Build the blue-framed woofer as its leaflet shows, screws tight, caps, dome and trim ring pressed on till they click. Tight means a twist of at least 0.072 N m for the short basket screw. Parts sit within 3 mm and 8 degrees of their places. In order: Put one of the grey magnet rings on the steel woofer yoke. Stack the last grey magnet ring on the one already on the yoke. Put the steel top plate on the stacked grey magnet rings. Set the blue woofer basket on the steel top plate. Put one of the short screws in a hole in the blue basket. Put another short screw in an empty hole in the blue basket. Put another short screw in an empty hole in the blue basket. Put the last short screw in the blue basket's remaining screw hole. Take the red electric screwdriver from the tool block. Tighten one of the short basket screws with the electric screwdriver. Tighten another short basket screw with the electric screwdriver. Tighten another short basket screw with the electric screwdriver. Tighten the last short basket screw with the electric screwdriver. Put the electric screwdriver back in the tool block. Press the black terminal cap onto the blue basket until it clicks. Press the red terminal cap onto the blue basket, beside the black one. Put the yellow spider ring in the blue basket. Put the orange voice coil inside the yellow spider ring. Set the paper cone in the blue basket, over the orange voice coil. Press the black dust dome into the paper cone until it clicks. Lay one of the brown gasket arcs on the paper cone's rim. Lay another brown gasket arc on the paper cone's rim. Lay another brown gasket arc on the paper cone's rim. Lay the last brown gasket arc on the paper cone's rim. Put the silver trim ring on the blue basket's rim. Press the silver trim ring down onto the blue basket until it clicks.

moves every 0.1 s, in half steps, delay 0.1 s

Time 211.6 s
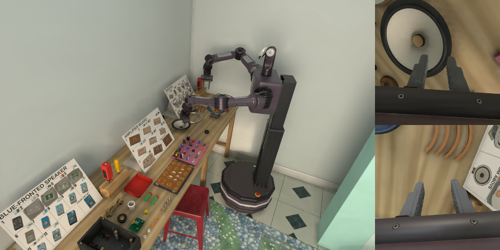C535 R550743757500600500401500512039e622659767 L498771644489594533529534411028e560680574

L502560496
R500498497 L502542496
L503522497
hold
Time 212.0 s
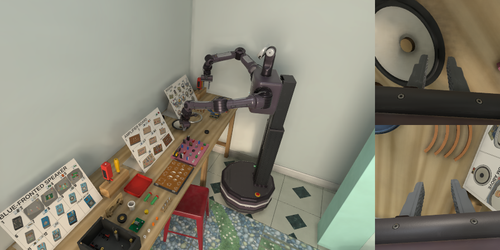C535 R549743757500600500401500512039e622659767 L498783644490594533530534411028e560687577

hold
hold
hold
hold
hold
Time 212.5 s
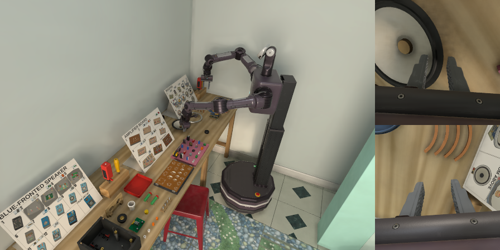C535 R549743757500600500401500512039e622659767 L498784644489594533530534411028e560687577

R503498497 L505498496
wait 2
L502498499
hold
L503498497500500500497
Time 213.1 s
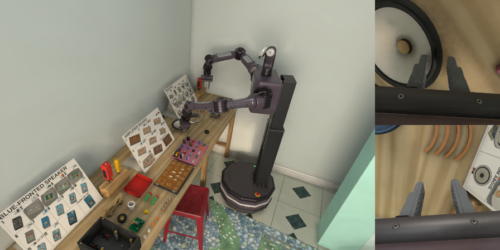C535 R550743757500600500401500512039e622659767 L498784643489594533530534411028e560687577

hold
hold
hold
L502498499500500500497
L502498499500500500497
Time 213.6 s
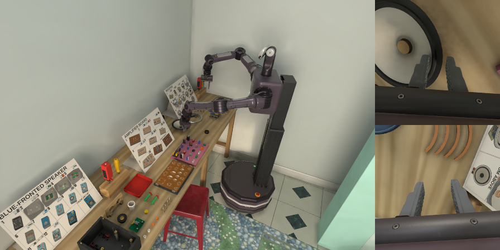C535 R550743757500600500401500512039e622659767 L498784643489594533530534411024e560687577

L503498497500500500497
L502498496500500500497
L502498496500500500497
L502500499500500500497
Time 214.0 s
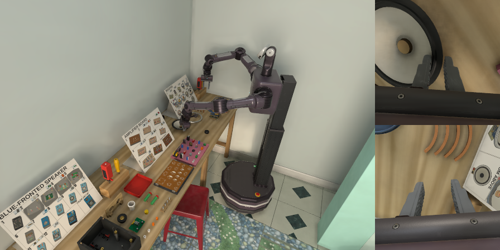C535 R550743757500600500401500512039e622659767 L498784643489594532530534411018e560687577

L502500499500500500497
L503498497500500500497
hold
L503498497500500500497
L503488497
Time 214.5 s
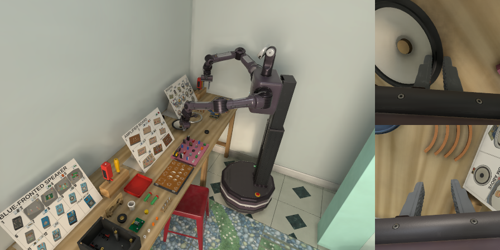C535 R550743757500600500401500512039e622659767 L498784643490594532530534411016e560687577

L503470497
L504446499501504502497
L511426504501514502500
L526418512500520500500e500448497
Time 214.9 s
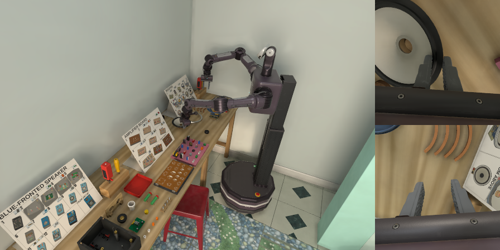C535 R550743757500600500401500512039e622659767 L499776644490594533527534410015e560684575

L544420528500522500500
L560434544500524500500
L573456554502524499500
L581474560502524499500
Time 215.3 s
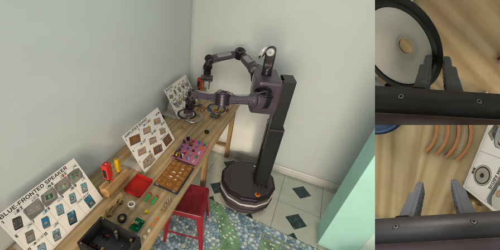C535 R550743757500600500401500512039e622659767 L509760651495594534511534407015e561673573

L584486561500524500500
L583492563500524500500
L583494563500524500500
L586494564502524499500
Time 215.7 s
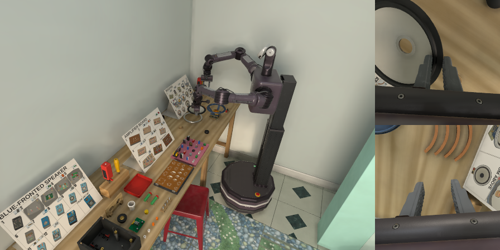C535 R550743757500600500401500512039e622659767 L527757666502594534494534406015e560671577

L585496562502524499500
L584496561500524500500e497494549
L585494562500524500500e499492558
L585496562500524500500
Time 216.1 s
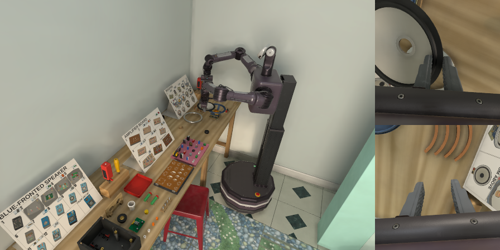C535 R550743757500600500401500512039e622659767 L545757680508594533476534409015e559670586

L582500562500524500500
L573518554502522499500
L557540541502520499500
L536542522500514500500
